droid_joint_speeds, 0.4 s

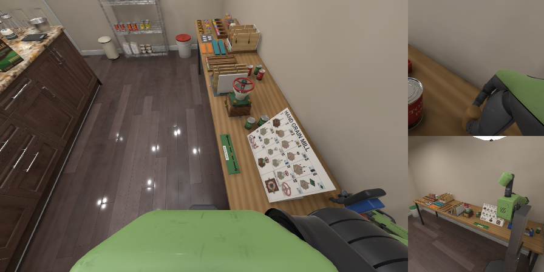R joints -47 64 75 -21 129, 216 -649 70, 23 6 -97, 29 -96 1, 9, tips 15 31 124, 18 67 125, 7 44 64, -10 42 57. Torso joints 922. Base. Head 0 58. Camera 119 -1 803, 53 0 -85, 0 -100 0

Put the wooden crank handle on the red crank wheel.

[-0.11, 0.10, 0.07, -0.03, 0.12, 1.00, 0.000, 0.000, 0.000, 0.000, 0.000, 0.000, 0.000, 0.003, -0.001, 0.000, 0.003, -0.003, 0.000, 0.000, 0.000, 0.000, 0.00, 0.00]
